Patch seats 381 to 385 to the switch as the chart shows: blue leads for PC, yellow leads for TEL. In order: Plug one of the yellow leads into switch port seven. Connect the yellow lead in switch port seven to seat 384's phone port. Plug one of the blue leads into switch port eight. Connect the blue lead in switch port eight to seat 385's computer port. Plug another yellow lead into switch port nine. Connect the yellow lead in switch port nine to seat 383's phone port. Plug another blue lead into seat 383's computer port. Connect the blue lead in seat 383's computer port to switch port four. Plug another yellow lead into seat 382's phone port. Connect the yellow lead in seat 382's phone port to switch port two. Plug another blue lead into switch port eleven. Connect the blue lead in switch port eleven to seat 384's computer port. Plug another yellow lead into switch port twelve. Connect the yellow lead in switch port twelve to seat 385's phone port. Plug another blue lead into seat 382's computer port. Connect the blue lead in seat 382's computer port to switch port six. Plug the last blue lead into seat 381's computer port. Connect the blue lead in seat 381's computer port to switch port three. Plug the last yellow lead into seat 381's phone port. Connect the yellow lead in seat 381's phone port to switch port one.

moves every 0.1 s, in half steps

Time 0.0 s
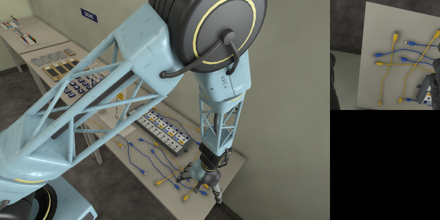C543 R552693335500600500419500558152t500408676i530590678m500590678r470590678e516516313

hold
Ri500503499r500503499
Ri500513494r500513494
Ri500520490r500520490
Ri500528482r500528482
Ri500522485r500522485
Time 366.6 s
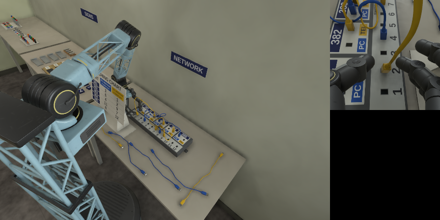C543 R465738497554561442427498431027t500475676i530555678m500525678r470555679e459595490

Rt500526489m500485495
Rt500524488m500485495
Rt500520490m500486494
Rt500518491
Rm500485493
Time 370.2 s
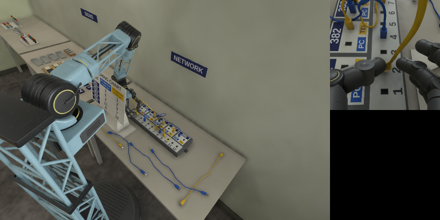C543 R465739497554561442427499431017t500489665i530555678m500529675r470555679e459596490

Rt500482509m500500503
Rt500487508
Rt500492506
hold
hold
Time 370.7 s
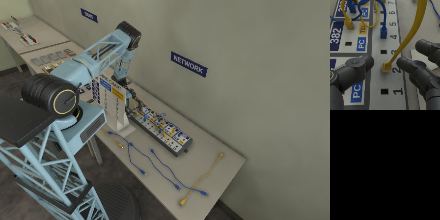C543 R465739497554561442427498431036t500470675i530555678m500529678r470555679e459596490

R500496500
R500492500
R500492500
R500494500
R500496500
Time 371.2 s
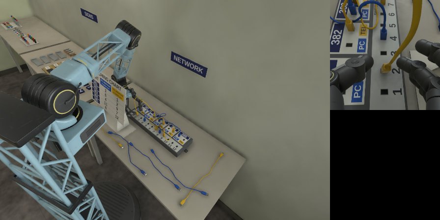C543 R465738497554561442427498431036t500469676i530555678m500529678r470555679e459595490

hold
hold
R506502506
R510502511
R508502507
hold
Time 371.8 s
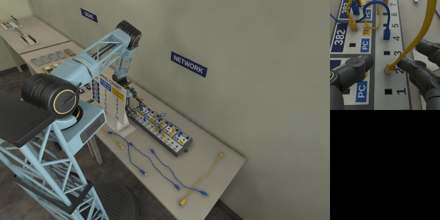C543 R466738498554561442427498432036t500469676i530555678m500529678r470555679e459595490

R501500498
hold
Rt500511500i500506500m500492500r500507500
Rt500522494m500485495
Rt500526490m500485495
Rt500525489m500485495
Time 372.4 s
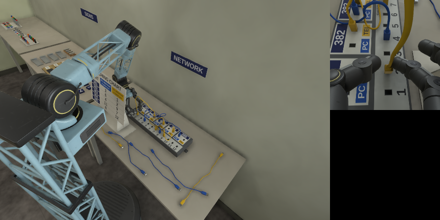C543 R466738498554561442427498431008t500486672i530560678m500517675r470561679e459595490

Rt500522489m500486494
Rt500520490m500486494
Rt500520488
Rt500517489m500484493
Rt500515491
